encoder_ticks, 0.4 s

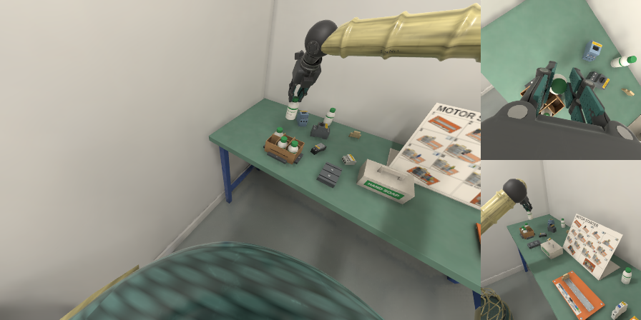R joints 124 25 67 95 100 63 50, 833 22 251, 42 13 -90, 31 -95 1, 27. Torso joints 469. Base. Camera 125 26 557, 65 22 -73, 33 -95 0
3461,2334,2805,3134,3183,2765,2617,27,469,0,0,2048

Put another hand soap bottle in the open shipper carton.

3500,2425,2779,3285,3151,2757,2679,21,469,0,0,2048
